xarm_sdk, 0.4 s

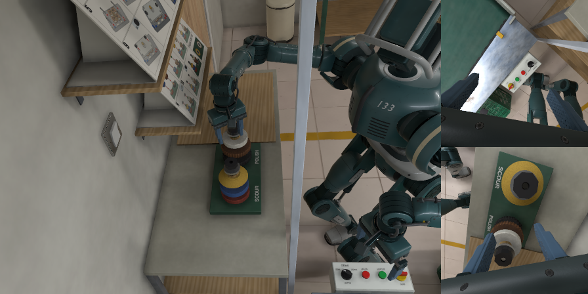R 519 -156 1049, -1 0 -100, 100 4 -1, 62. L 349 361 1012, 0 0 -100, 0 -100 0, 110. Base. Camera 768 636 1906, -17 -65 -74, -92 38 -12
right.set_servo_cartesian([519.4, -156.2, 1049.2, -179.4, -0.1, 92.4])
right.set_gripper_position(482)
left.set_servo_cartesian([349.0, 360.6, 1011.8, -180.0, 0.0, 0.1])
left.set_gripper_position(850)
base.move(0.0, 0.0, 0.0)

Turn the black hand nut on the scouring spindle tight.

right.set_servo_cartesian([531.1, -133.6, 1044.2, -179.3, -0.1, 108.8])
left.set_servo_cartesian([348.9, 360.6, 1011.8, -180.0, 0.0, 0.1])
base.move(0.0, 0.1, 0.0)
